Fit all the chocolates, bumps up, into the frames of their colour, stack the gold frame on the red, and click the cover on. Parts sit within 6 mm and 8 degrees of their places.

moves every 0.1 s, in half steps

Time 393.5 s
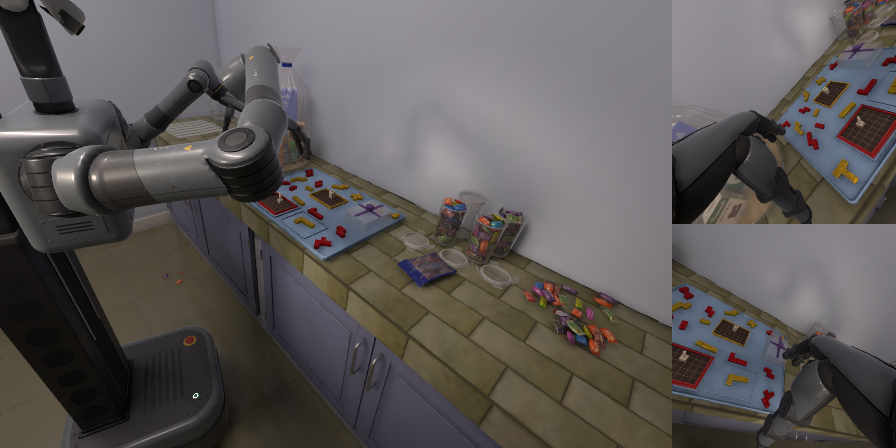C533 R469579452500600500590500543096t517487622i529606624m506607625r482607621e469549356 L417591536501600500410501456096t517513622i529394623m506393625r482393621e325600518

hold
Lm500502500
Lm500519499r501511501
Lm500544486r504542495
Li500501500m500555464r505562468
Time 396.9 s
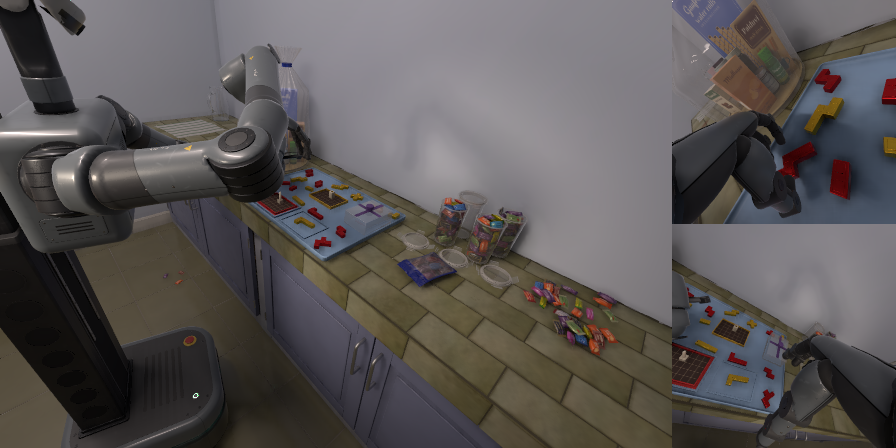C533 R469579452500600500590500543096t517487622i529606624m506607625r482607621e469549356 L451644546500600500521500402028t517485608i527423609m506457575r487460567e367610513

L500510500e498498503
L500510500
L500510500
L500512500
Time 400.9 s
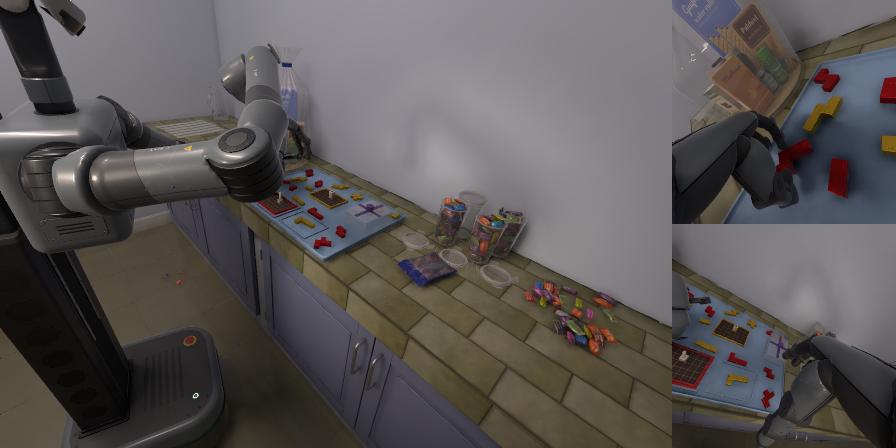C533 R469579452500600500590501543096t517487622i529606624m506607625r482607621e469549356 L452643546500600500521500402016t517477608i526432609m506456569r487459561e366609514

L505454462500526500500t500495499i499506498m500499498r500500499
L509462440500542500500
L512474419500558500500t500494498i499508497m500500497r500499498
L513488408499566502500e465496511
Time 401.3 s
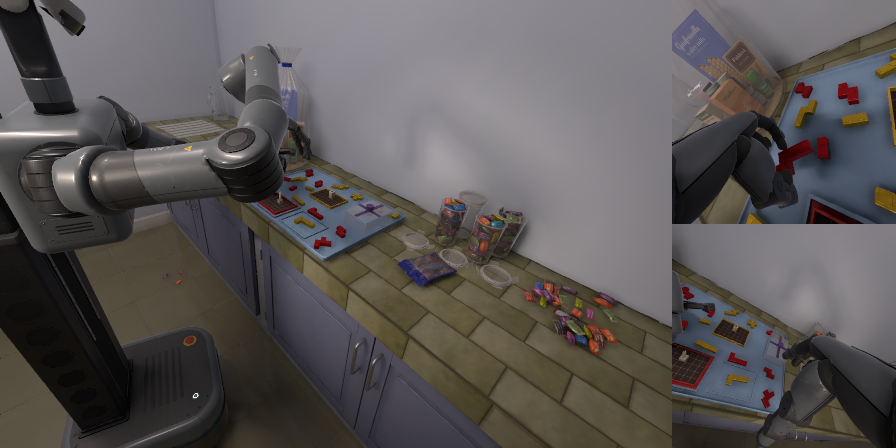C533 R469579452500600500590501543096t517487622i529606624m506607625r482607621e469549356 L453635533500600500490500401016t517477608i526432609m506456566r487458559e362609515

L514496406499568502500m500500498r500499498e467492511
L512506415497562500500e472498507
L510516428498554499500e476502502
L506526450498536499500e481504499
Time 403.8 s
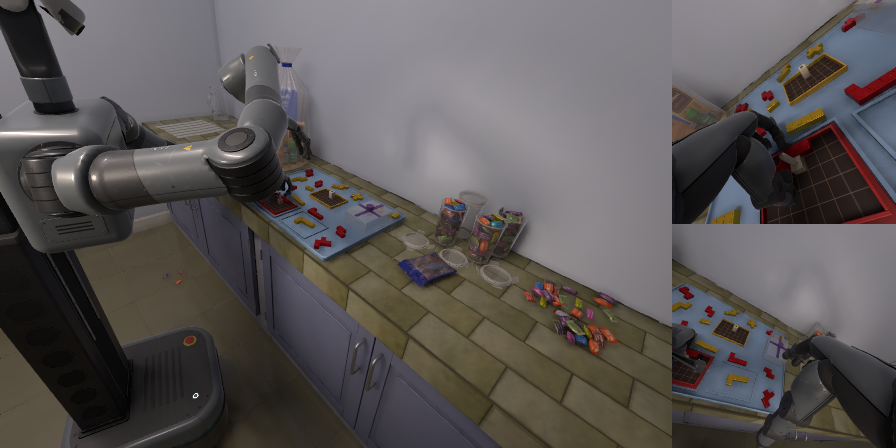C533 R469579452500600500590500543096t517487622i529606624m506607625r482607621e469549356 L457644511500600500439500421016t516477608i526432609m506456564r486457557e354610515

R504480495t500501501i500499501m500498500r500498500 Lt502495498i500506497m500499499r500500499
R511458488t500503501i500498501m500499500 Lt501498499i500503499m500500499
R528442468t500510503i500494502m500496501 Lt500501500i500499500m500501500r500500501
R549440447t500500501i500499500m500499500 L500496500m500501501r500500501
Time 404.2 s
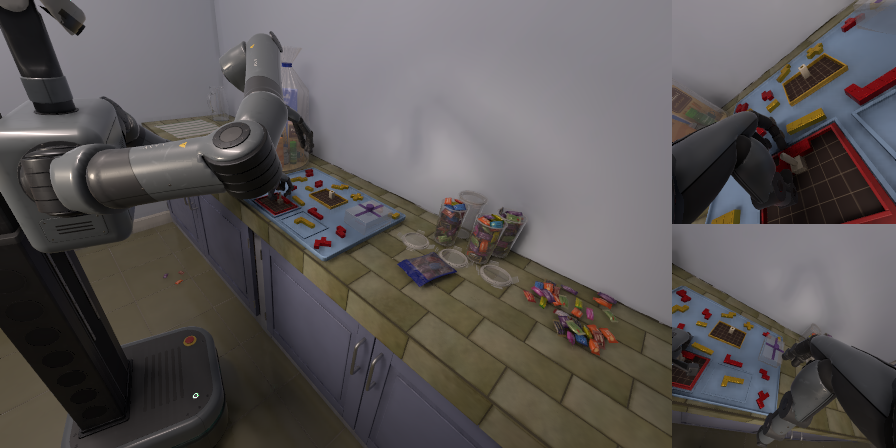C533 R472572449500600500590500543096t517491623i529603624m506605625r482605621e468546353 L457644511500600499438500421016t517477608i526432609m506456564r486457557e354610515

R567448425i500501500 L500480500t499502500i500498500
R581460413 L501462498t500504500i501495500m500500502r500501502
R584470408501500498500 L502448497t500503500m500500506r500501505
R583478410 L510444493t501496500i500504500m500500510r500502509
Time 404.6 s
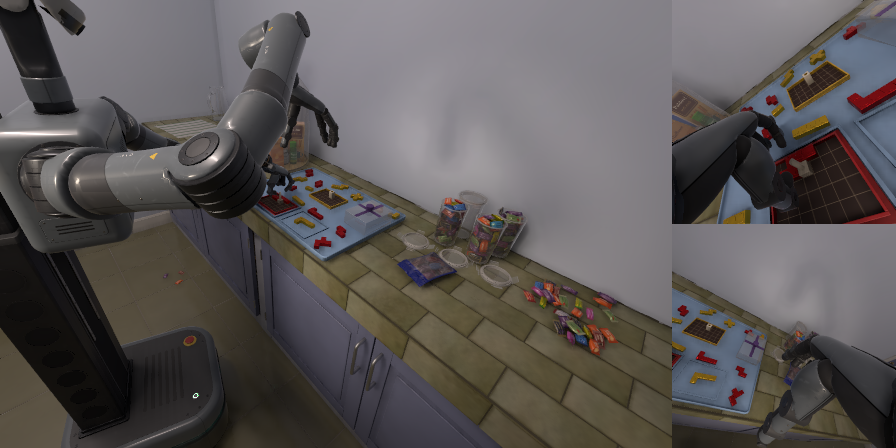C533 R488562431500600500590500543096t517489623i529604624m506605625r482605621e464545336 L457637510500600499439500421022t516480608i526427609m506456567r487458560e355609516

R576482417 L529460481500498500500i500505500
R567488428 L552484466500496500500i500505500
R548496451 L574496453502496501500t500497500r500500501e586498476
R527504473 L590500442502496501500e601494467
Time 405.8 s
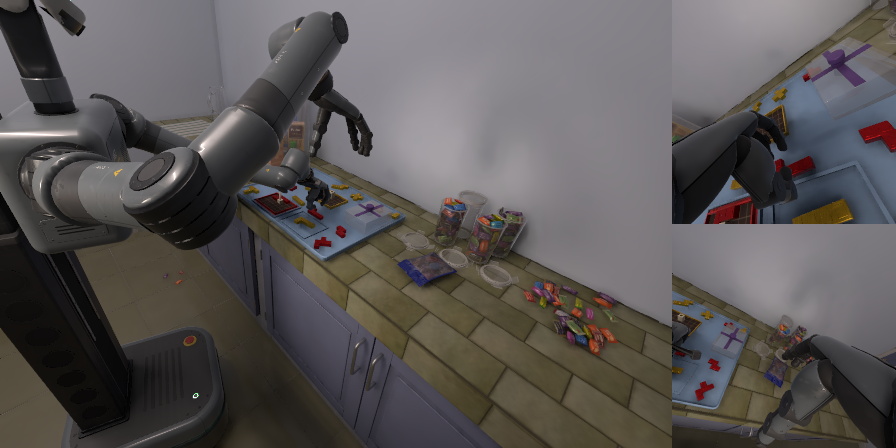C533 R504560414500600500590500543096t517489623i529604624m506605625r482605621e459547323 L494639486500600500444500417012t518474608i526434609m506456575r487460567e395606497

L497522500
hold
L500500500
hold
hold
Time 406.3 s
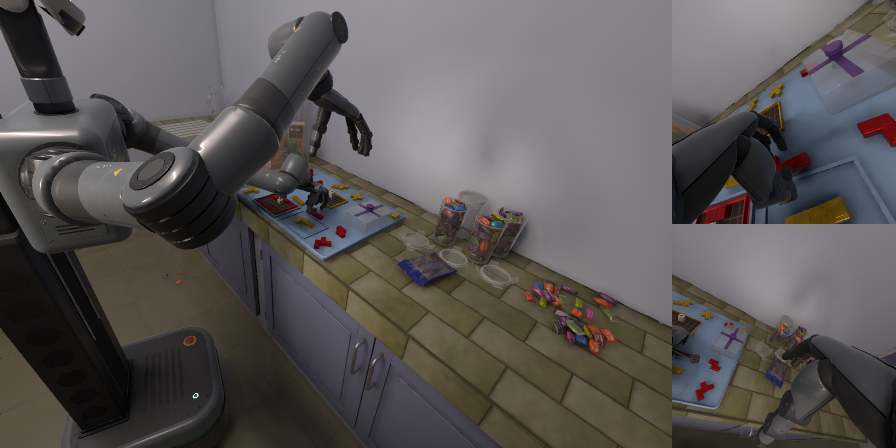C533 R504560414500600500590500543096t517489623i529604624m506605625r482605621e459547324 L494642486500600500444500417012t518474608i526434609m506456575r487460567e394608497

L500504500
L500510500
L500516500
L500514500
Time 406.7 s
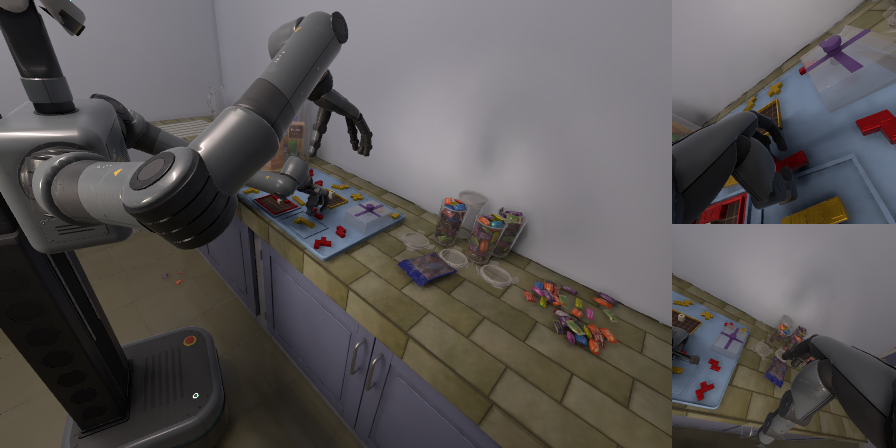C533 R504560414500600500590500543096t517489623i529604624m506605625r482605621e459547324 L494645486500600500444500417012t518474608i526434609m506456575r487460567e394608496

L498510499
L498506499
hold
hold
Lt500497500i500503500
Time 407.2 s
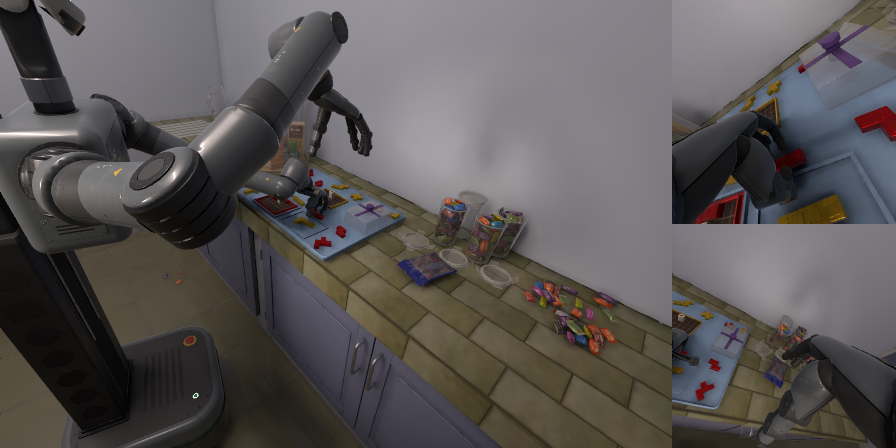C533 R504560414500600500590500543096t517489623i529604624m506605625r482605621e459547324 L494646486500600500444500417012t518474608i526434609m506456575r487460567e394609496

Lt500495500i500505500
hold
Li500505500
Lt500498500i500505500
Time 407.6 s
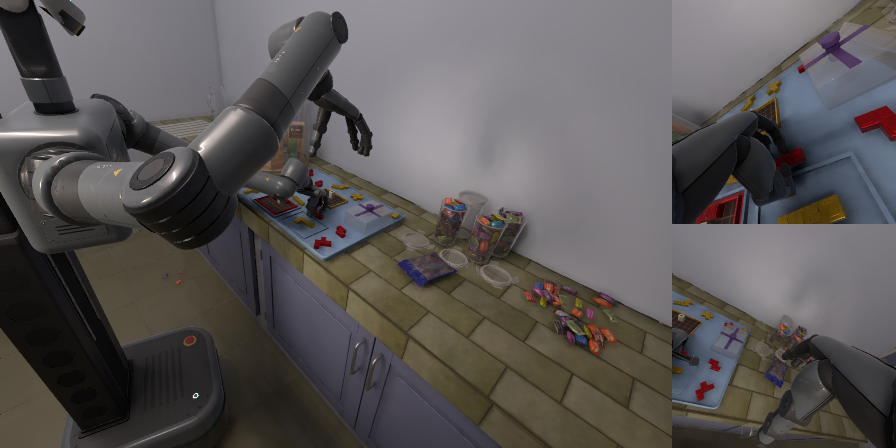C533 R504560414500600500590500543096t517489623i529604624m506605625r482605621e459547324 L494646486500600500444500417005t518469608i525439609m506456575r487460567e394609496

Li500505500
Lt500500499i500501499r500500499
Lt500499498i500502498m500500498r500500497
Lm500500497
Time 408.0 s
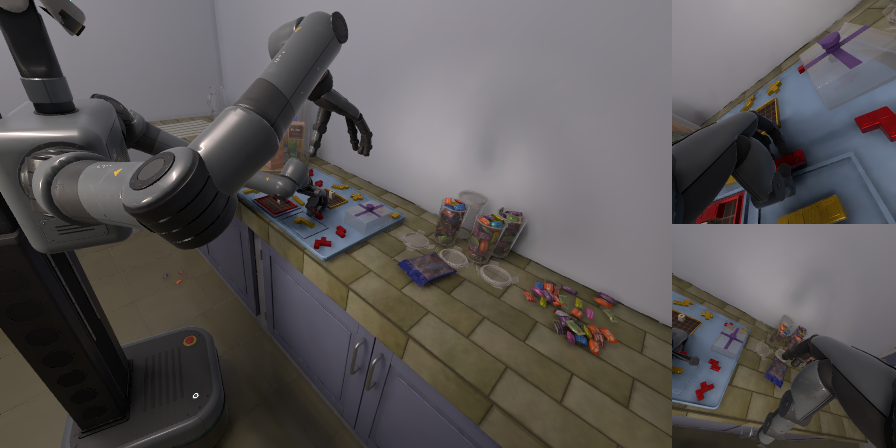C533 R504560414500600500590500543096t517489623i529604624m506605625r482605621e459547324 L494646486500600500444500417004t517470608i525441609m506456575r487460567e394609496

Lt501495499i500504499m500500497r500500497
Lm500500497r500500497
Li500505498m500500497
Lt501495498m500500497r500499498
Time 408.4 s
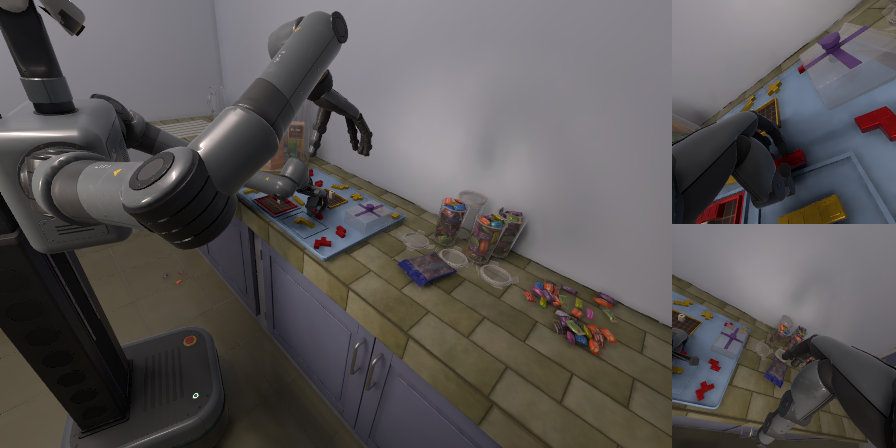C533 R504560414500600500590500543096t517489623i529604624m506605625r482605621e459547324 L494645486500600500444500417003t517469608i525441609m506456570r487460562e394609496

Lt501494498i500507497r500499498
Lm500500498r500499498
L499498502
L499482502t501492497i499508496m500500497r500499498
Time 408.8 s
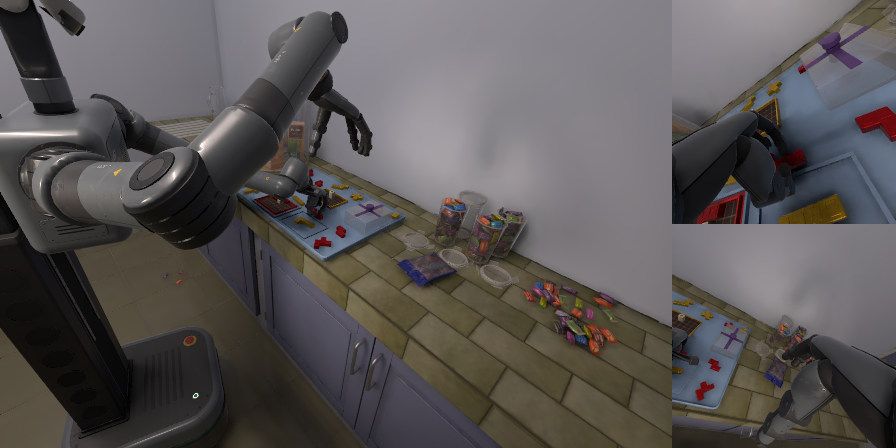C533 R504560414500600500590500543096t517489623i529604624m506605625r482605621e459547323 L493645486500600500444500417003t517469608i525442610m506456567r487458560e394609496

L498462503500504500500t501491496i499509495r500499498
L487446508500514500500e489482529
L474442516499526502500m500499498r500500498
L457450525499542502500
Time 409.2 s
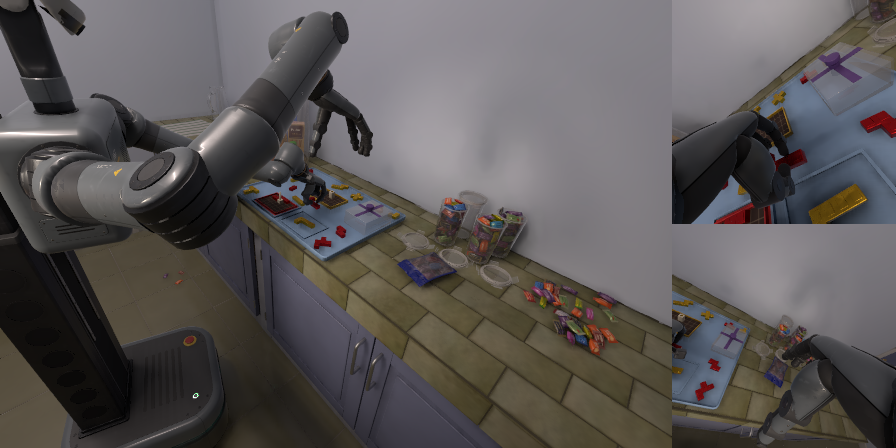C533 R504560414500600500590500543096t517489623i529604624m506605625r482605621e459546323 L491635488500600500436500423003t517469608i525442609m506456565r487458558e391606502

L442462535499556502500
L432474542497566500500
L429484543497568500500
L428494541499570502500
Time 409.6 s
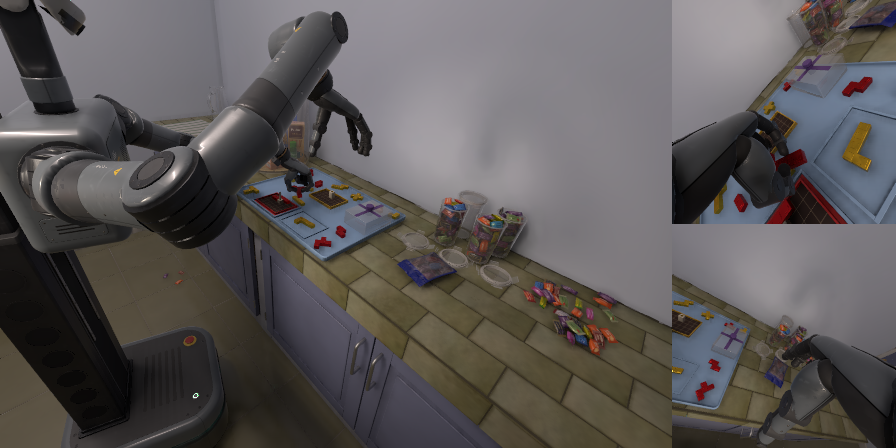C533 R504560414500600500590500543096t517489623i529604624m506605625r482605621e459546323 L477629496500600500408500461004t517469608i525442609m506455564r486458557e370603516

L428498541499570502500
L428500544497570500500
L428500544497570500500
L428506544497570500500
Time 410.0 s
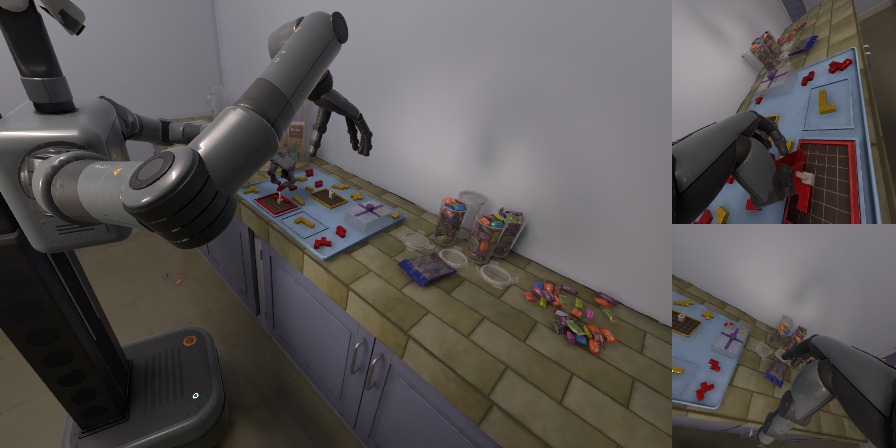C533 R504560414500600500590500543096t517489623i529604624m506605625r482605621e459546323 L459629506500600501402500520004t517469608i525442609m506455564r486458557e349594525

L432514542497566500500
L441526536498558499500
L453536530498548499500
L470542520499528502500
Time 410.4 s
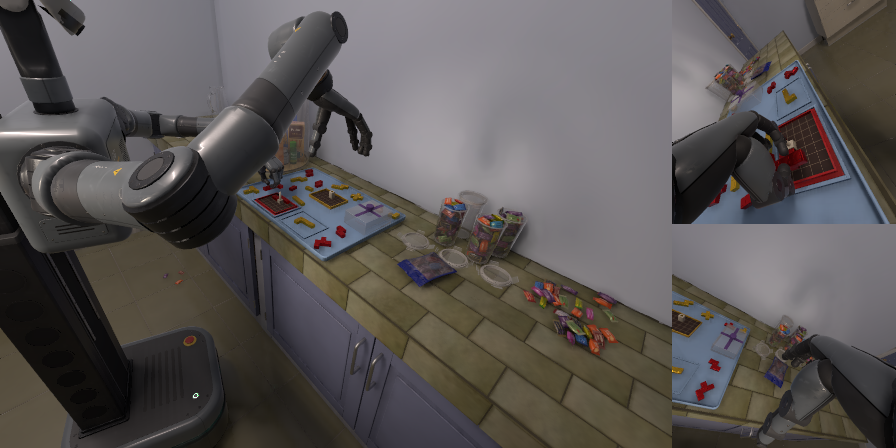C533 R504560414500600500590500543096t517489623i529604624m506605625r482605621e459546323 L448634513501600500416501555004t517469608i525442609m506455564r486458557e340589526

L486540509500512503500
L496524502
hold
L500500500500500500500
hold
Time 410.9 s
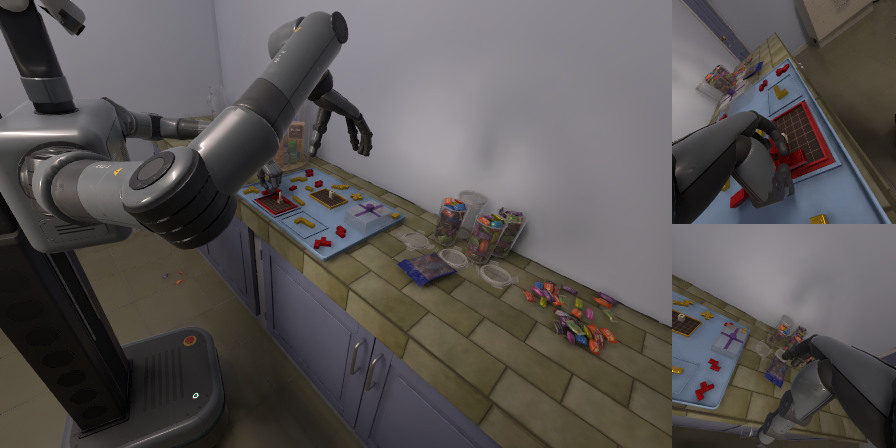C533 R504560414500600500590500543096t517489623i529604624m506605625r482605621e459546323 L446640514500600500420500560004t516469608i525442609m506455564r486458557e340590526

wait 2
L500502500
L503504500
L503508500
L500508500
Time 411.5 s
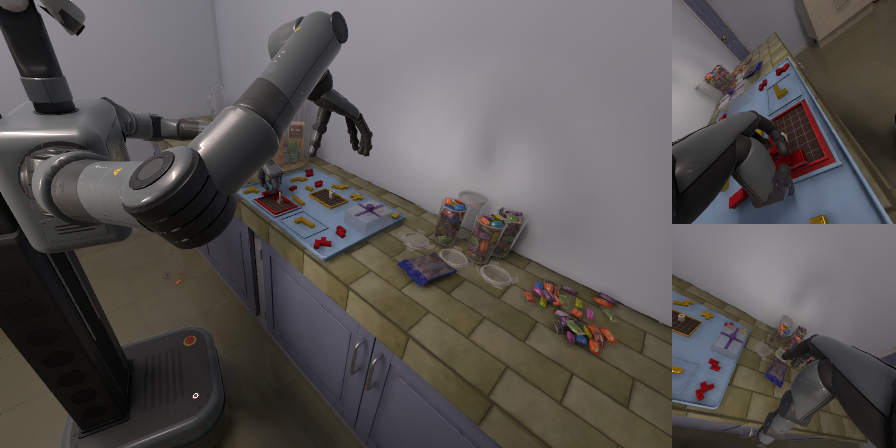C533 R504560414500600500590500543096t517489623i529604624m506605625r482605621e459546323 L447641514500600500420500559004t516469608i525442609m506455564r486458557e340591525

L498506496
L500504490
L501504488
L500506493
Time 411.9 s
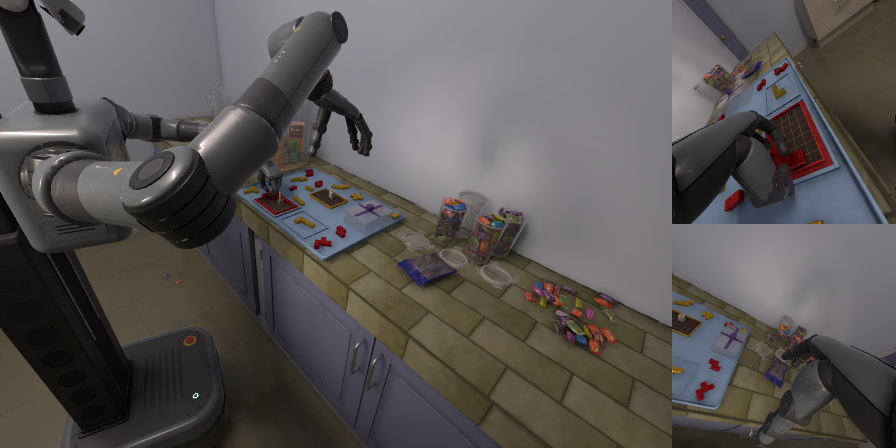C533 R504560414500600500590500543096t517489623i529604624m506605625r482605621e459546323 L447642512500600500420500559004t516469608i525442609m506455564r486458557e340592525

L498508499
L498506503
L499506504t503491497r500499500
L500506503
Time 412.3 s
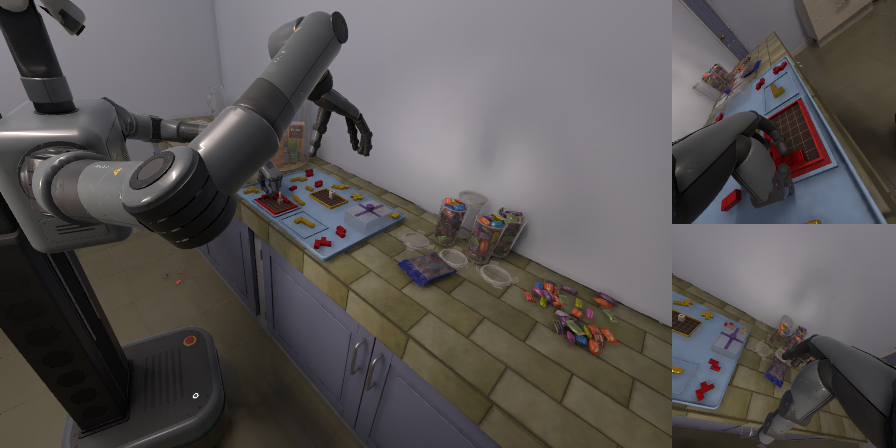C533 R504560414500600500590500543096t517489623i529604624m506605625r482605621e459546323 L447643513500600500420500559004t516469608i525442609m506455564r486457557e340592525

hold
L500502500
hold
hold
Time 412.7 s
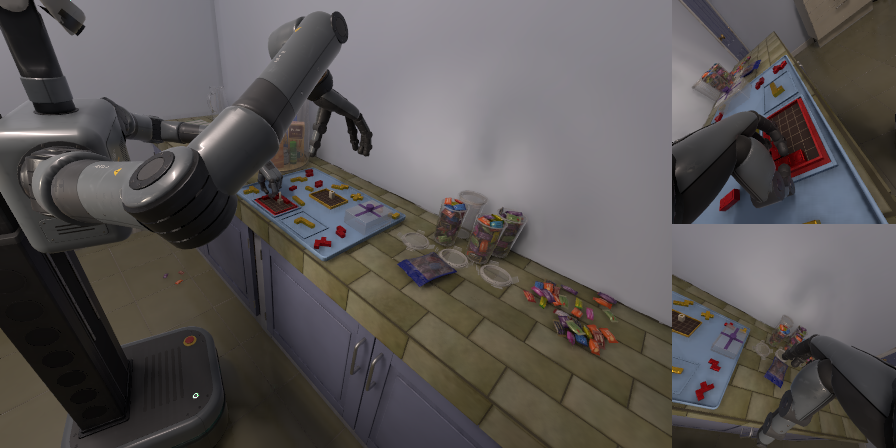C533 R504560414500600500590500543096t517489623i529604624m506605625r482605621e459546323 L447644513500600500420500559004t517469609i525442609m506455564r486457557e340592525

hold
Lt501496498i499504498
Lt500501500i500499500
hold
Lt500502500i500498500
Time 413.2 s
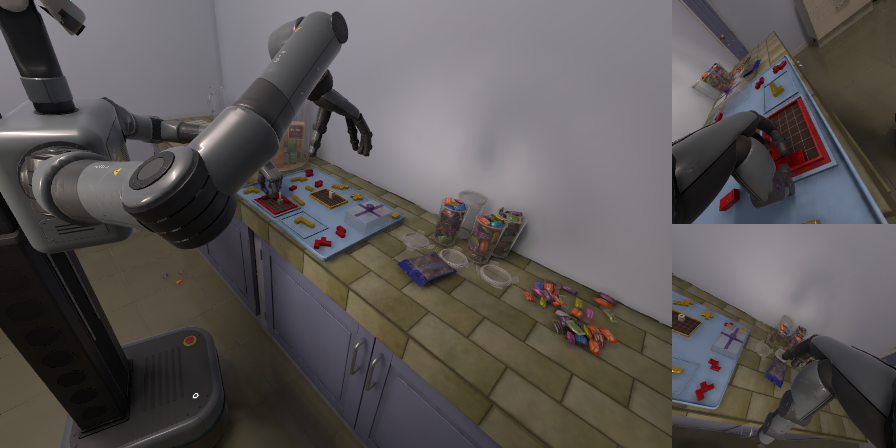C533 R504560414500600500590500543096t517489623i529604624m506605625r482605621e459546323 L447644513500600500420500559005t517470608i525442609m506455564r486457557e340592525

Lt500504500i500495500m500501502r500501502
Lt500502500i500495500m500500506r500502505
Lm500500506r500503507
Lt500499499m500500506r500502506
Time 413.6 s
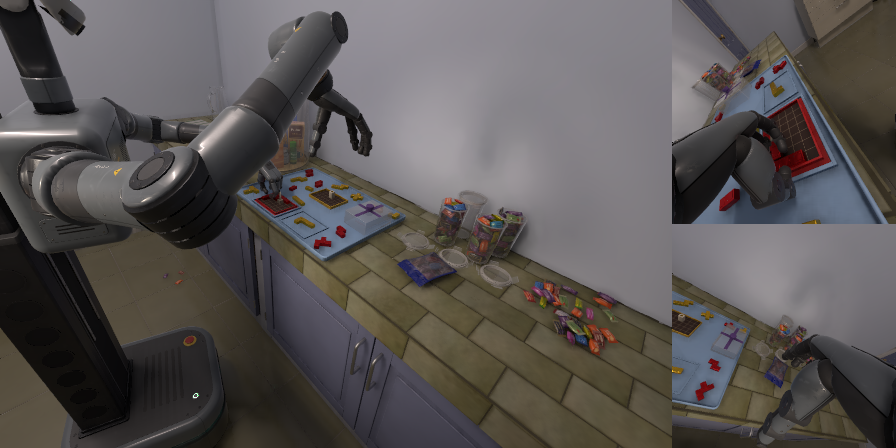C533 R504560414500600500590500543096t517489623i529604624m506605625r482605621e459546323 L447644513500600500420500559009t517472608i525437609m506455569r487460563e340592525

Lm500500505r500501505
Lm500501504r500500503
L500488500
L500470500m500500502
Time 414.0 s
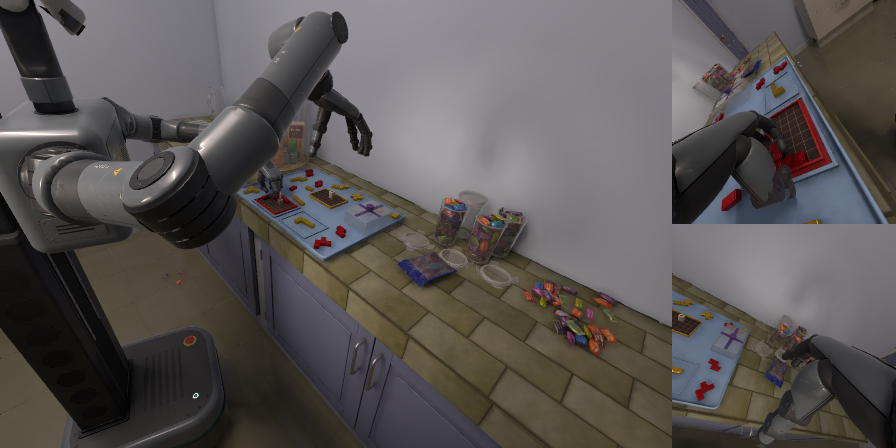C533 R504560414500600500590500543096t517489623i529604624m506605625r482605621e459546323 L447642513500600500420500559008t517471607i525436609m506456574r487460566e340592525

L502460504500498500500m500500501
L505458506500494500500
L515468523500484500500t501506501i501494500
L527486547500470500500t500511500i501489499e514490505
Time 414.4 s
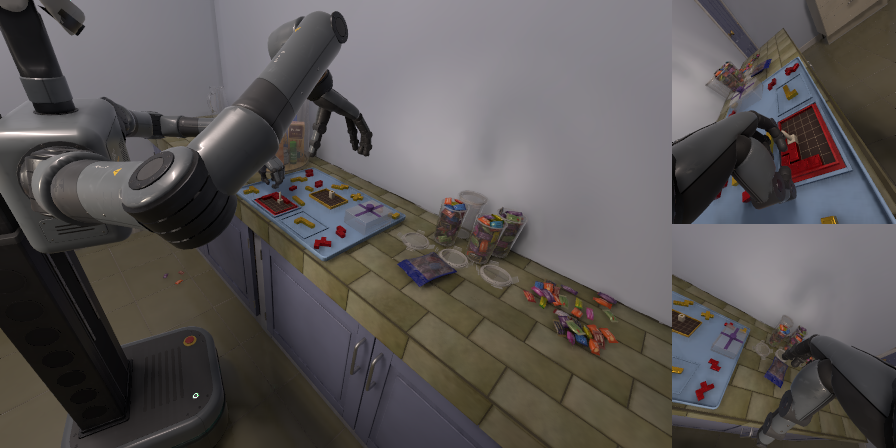C533 R504560414500600500590500543096t517489623i529604624m506605625r482605621e459546323 L449635517500600500414500552013t517474608i526433609m506456575r487460566e340589526

L538498570500456500500t500510500
L548500587500446500500
L554502596500440500500i500498500
L556500600501436498500
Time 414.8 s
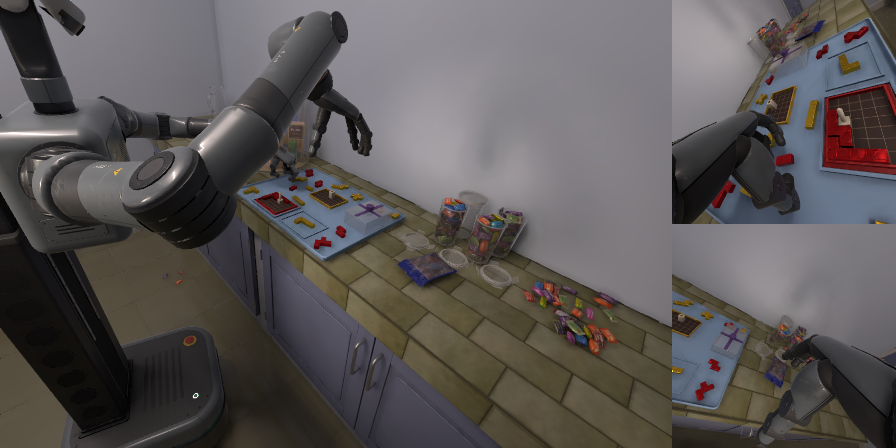C533 R504560414500600500590500543096t517489623i529604624m506605625r482605621e459547323 L458635533499600499402499519025t517482608i527426609m506456575r487460566e347590526

L557500598503436500500
L557500598503436500500
L557500598503436500500
L556502600504436498500
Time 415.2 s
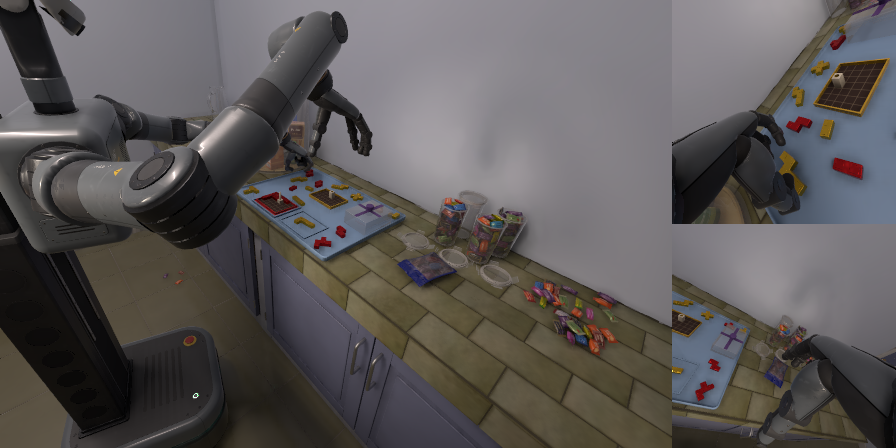C533 R504560414500600500590500543096t517489623i529604624m506605625r482605621e459547323 L473635558499600499406499465025t517482608i527425609m506456575r487460566e361592524

L552500592504440498500
L546500580503448500500
L534508559503462500500
L521520535503476500500
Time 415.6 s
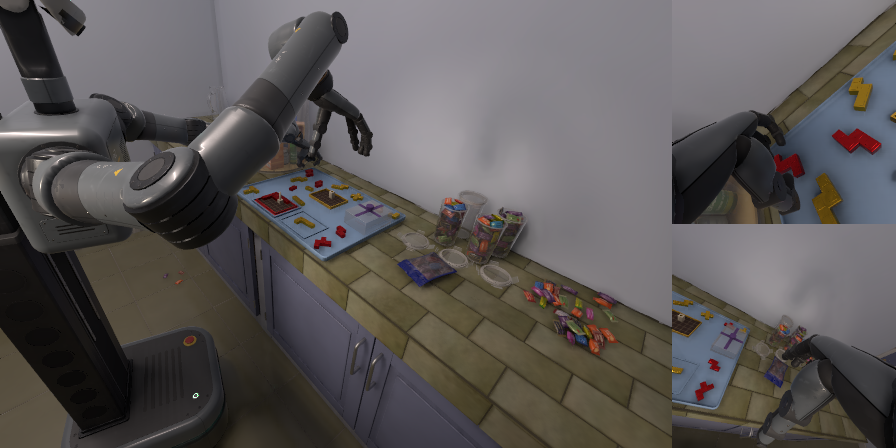C533 R504560414500600500590500543096t517489623i529604624m506605625r482605621e459547323 L481635572500600499422499437025t517482608i527425609m506456575r487460566e380590519

L510532517503486500500
L504536505
L499528502
L500512500
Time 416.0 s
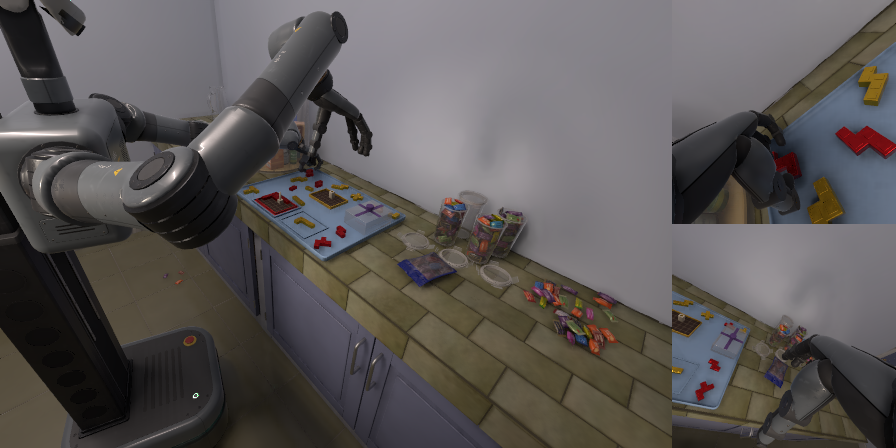C533 R504560414500600500590500543096t517489623i529604624m506605625r482605621e459547323 L482642574500600499426500433025t517482608i527425609m506456575r487460566e384592516

hold
hold
L500500500
L500506500
L501512498
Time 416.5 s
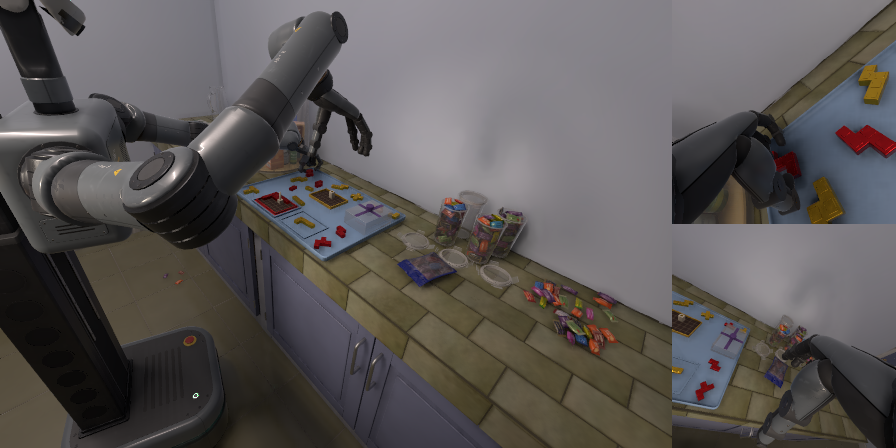C533 R504560414500600500590500543096t517489623i529604624m506605625r482605621e459547324 L482643574500600500426500433025t517482608i527425609m506456575r487460566e384592516

L501514498
L501514498
L501510498
L500506500
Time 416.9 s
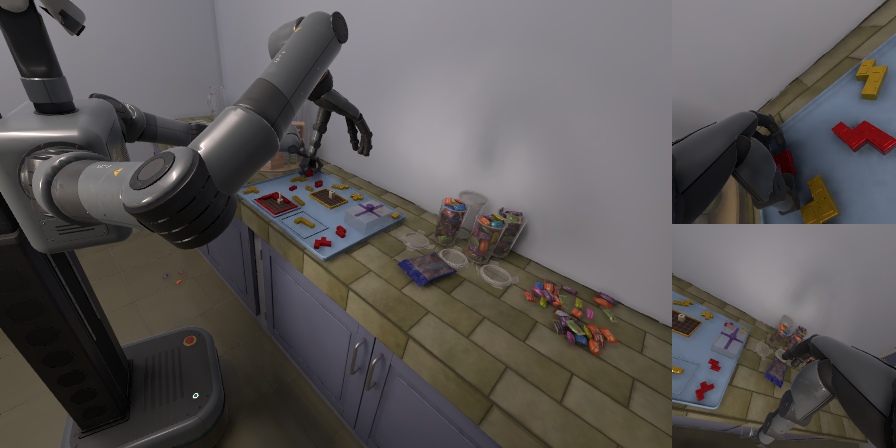C533 R504560414500600500590500543096t517489623i529604624m506605625r482605621e459547324 L483646574500600500426500433025t517482608i527425609m506456575r487460566e385593515

hold
hold
Lt501497500i500502500
Lt500495500i499505500
hold
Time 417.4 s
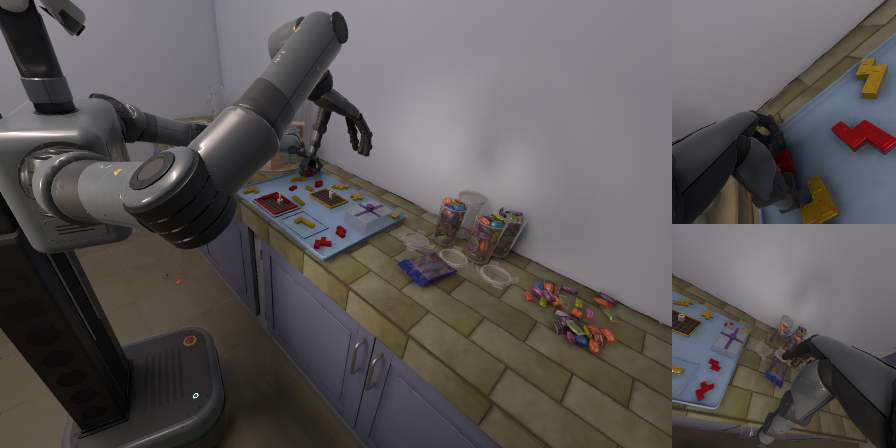C533 R504560414500600500590500543096t517489623i529604624m506605625r482605621e459547323 L483646574500600500426500433023t517481608i526426609m506456575r487460566e385593515

Lt500497500i500505500
Lt500498500i499505500
Lt500503500i500500501
Lt501500499i500502499m500500499r500500499
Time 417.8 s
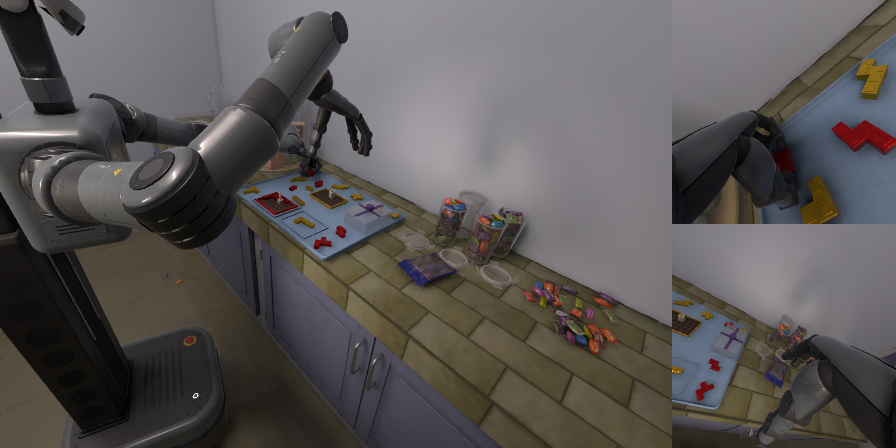C533 R504560414500600500590500543096t517489623i529604624m506605625r482605621e459547323 L483646574500600500426500433017t517478608i526431609m506456575r487460566e385593515

Lt501498499m500500497r500500498
Lt501496499i500504498r500500497
Lt500496499i500504499m500500497r500500497
Lm500500497
